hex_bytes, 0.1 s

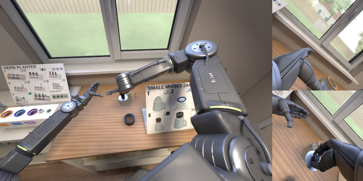R -82 408 391, 0 100 1, -26 -1 97, 15, tips 13 25 104, 20 52 106, 5 52 105, -8 34 48, -18 35 44. L -222 392 440, 90 7 43, 44 0 -90, 81, tips 13 31 89, 18 -110 90, 4 -111 91, -10 -111 88, -25 -104 72. Base. Head -29 43. Camera 1376, 0 68 74, 100 0 0

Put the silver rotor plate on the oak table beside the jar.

8677D390980480485EFFF8008008008008008008008008007F480A7F57FB8157EE80080080080080080001C800800800800800800800800800800800800800800800800800800800800
